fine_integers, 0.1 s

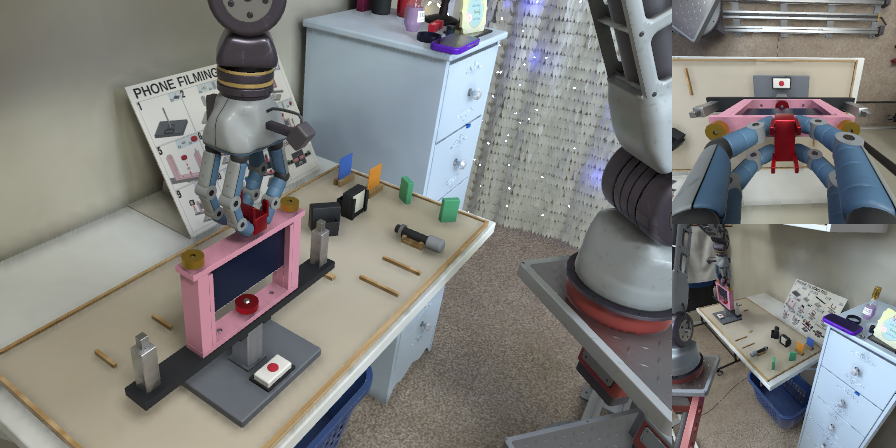R 857 -56 1082, 2 2 -100, 77 64 3, 16, tips 18 -15 146, 18 17 146, -18 16 146, -18 -16 146. Base. Camera 940 519 1429, -28 -80 -52, -96 28 7
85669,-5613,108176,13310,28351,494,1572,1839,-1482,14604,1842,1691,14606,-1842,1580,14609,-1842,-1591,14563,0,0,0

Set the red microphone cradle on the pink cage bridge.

85668,-5612,107976,13314,28356,494,80,1839,534,13689,1842,-1403,13009,-1842,-1503,13014,-1842,1271,13135,-6,13,-3
